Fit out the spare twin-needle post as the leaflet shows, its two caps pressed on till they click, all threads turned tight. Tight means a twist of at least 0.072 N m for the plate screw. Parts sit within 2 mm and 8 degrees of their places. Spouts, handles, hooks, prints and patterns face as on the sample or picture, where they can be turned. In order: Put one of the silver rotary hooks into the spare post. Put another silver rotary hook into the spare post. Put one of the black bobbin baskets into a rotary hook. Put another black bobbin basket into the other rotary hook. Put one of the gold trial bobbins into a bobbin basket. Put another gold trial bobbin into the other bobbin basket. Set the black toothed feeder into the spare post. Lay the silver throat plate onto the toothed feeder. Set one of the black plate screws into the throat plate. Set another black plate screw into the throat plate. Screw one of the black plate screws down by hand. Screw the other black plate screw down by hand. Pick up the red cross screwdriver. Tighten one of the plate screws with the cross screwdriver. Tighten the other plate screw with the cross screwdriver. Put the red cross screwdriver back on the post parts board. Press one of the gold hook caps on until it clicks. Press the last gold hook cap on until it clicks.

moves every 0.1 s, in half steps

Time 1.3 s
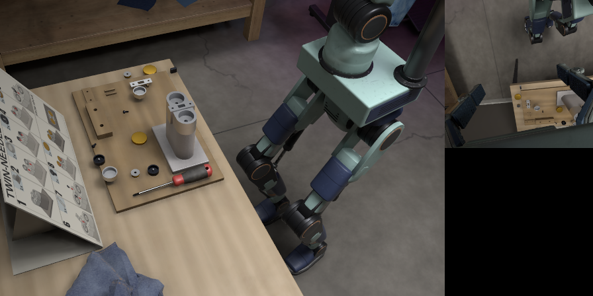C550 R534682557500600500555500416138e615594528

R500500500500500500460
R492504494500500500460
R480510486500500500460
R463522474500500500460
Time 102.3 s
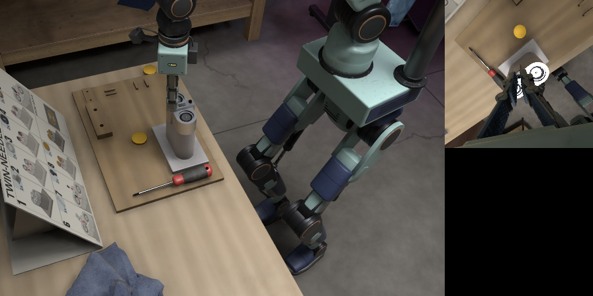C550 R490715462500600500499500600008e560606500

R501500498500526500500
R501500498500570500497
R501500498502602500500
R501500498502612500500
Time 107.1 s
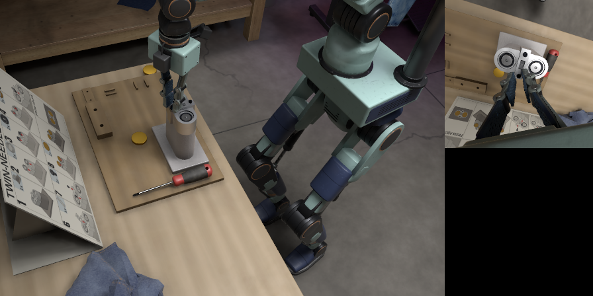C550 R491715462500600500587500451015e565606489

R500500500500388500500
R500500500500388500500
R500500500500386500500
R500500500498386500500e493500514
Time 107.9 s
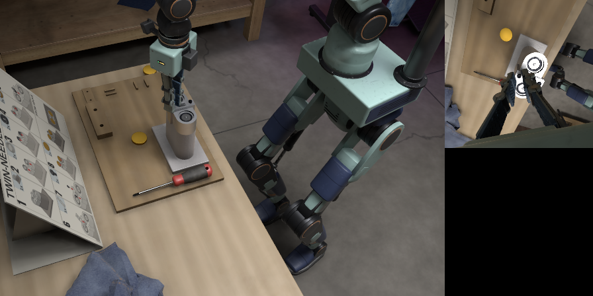C550 R491715462500600500538500593015e561606497

R500500500498396500500
R500500500500434500500
R500502500500476500500
hold
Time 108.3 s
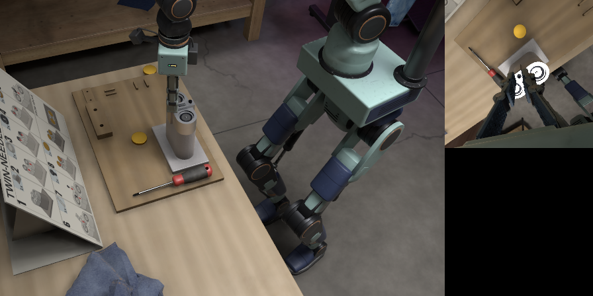C550 R491715462500600500499500600015e560606499

R500500500
R500500500500500500493
hold
hold
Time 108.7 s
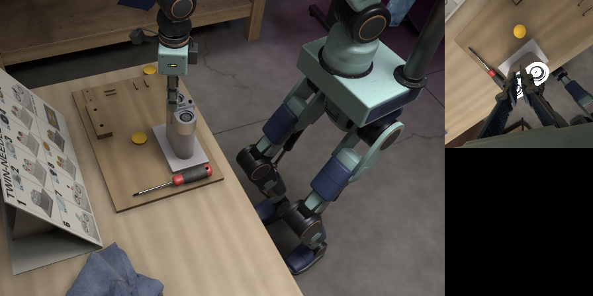C550 R491715462500600500499500600008e560606499

hold
R500500500500508500500
R500500500500548500497
R500500500500590500500
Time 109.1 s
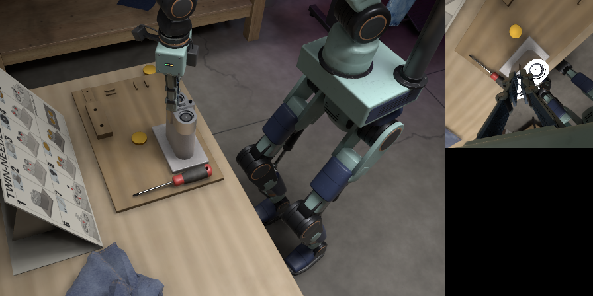C550 R491715462500600500514500599008e560606499

R500500500500610500500
R500500500502614500500
R500500500502614500500
R500500500502612500500
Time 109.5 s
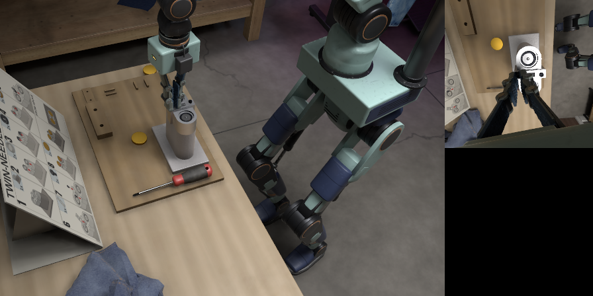C550 R491715462500600500582500557008e562606495

R500500500500614500500
R500500500500614500500e512502474
R500500500500612500500
R500500500501614498500
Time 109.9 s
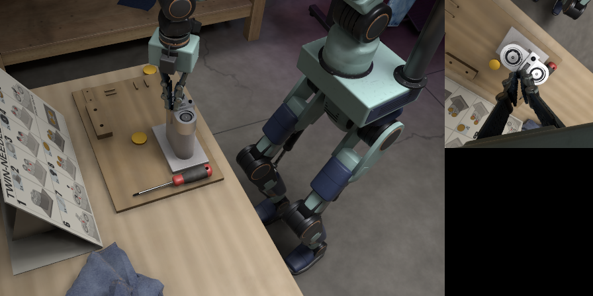C550 R491715462500600500594500466008e565606490

R500500500501616498500
R500500500502614500500
R500500500500614502500
R500500500500612500500
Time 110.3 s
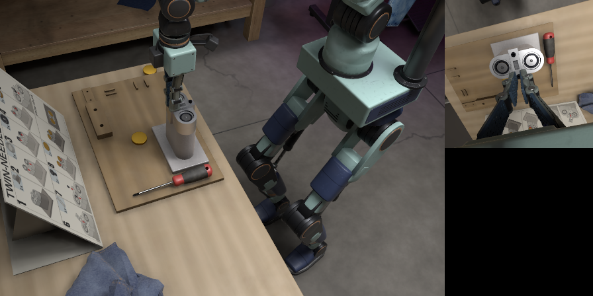C550 R491715462500600500537500407008e567607486

R500500500500612500500
R500500500502614500500
R500500500502614500500e510508467
R500500500500614498500
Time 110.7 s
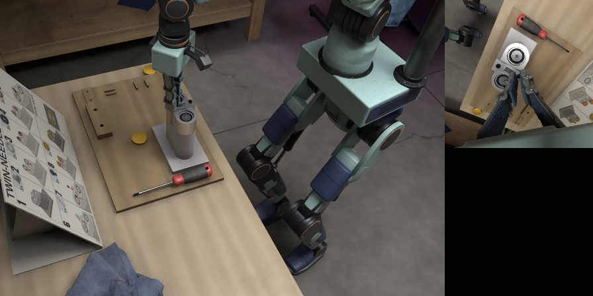C550 R491715462500600500454500411008e569608480

R500500500500614500500
R500500500502614500500
R500500500502614500500
R500500500500614500500
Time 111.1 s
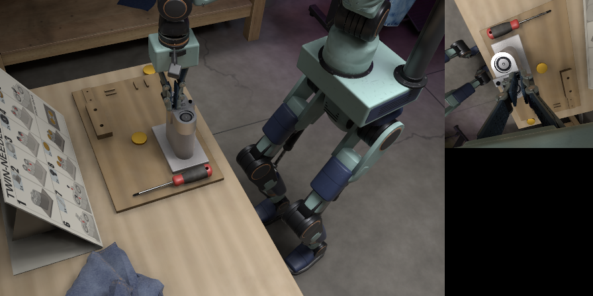C550 R491715462500600500403500476008e571610474

R500500500500614500500
R500500500502606500500e511518462
R500500500502566500500
R500500500500524500500
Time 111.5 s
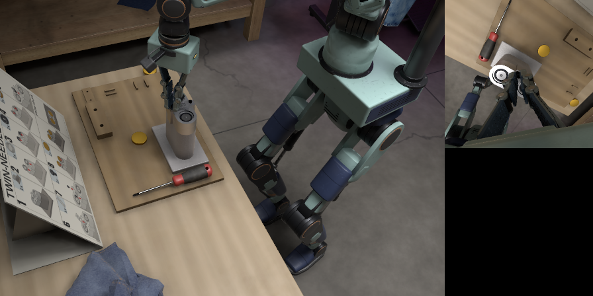C550 R491715462500600500407500536008e573613468

hold
hold
R500500500502498500507
hold
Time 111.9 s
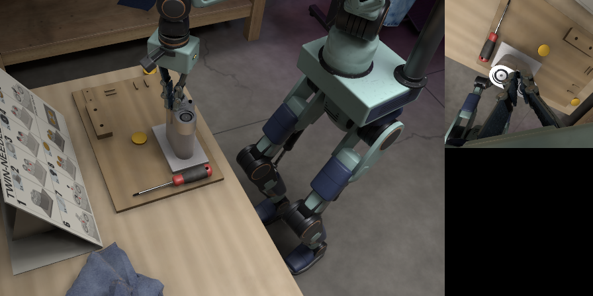C550 R491715462500600500407500536010e573613468

R500500500500500500500
hold
R500502500500492500500
R500500500500452500500
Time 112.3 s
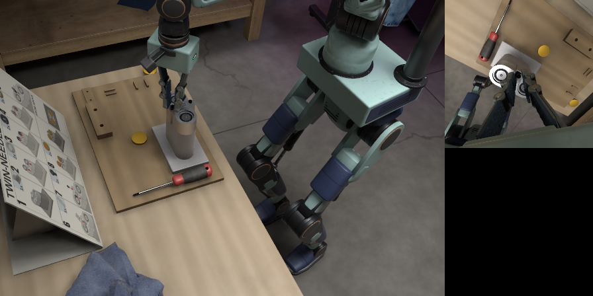C550 R491715462500600500406500534015e572613468

R500500500500410500500
R500500502498392500500
R500500500498386500500
R500500500499386502500
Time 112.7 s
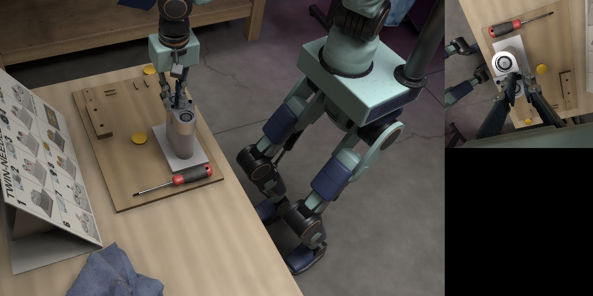C550 R491715462500600500412500452015e570610475

R500500500499388502500
R500500500500386500500
R498500500500386500500
R500500500500386500500e491496521
